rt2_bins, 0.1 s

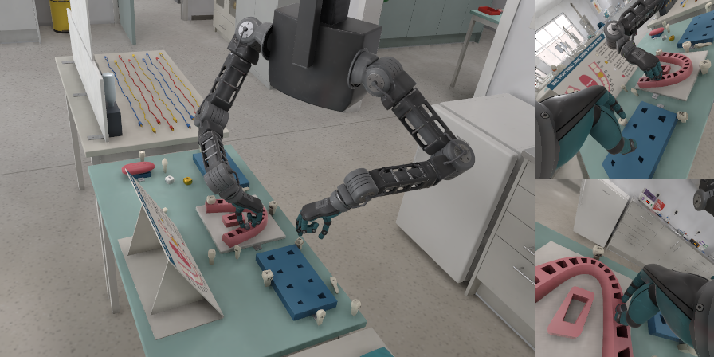R 390 41 59, 0 0 -100, -74 67 1, 12, tips 15 27 125, 15 63 126, 6 44 72, -10 40 65. L 419 280 170, 1 -1 -100, -51 86 -1, 28, tips 15 -17 124, 15 -77 125, 6 -44 74, -10 -40 66. Base. Camera 1443 750 1082, -71 -44 -55, -58 81 9

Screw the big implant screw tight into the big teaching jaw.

0 128 128 128 128 128 128 215 129 128 127 128 128 128 128 128 128 128 128 128 128 128 128 128 128 128 180 128 128 128 128 128 128 128 128 128 128 128 128 128 128 128
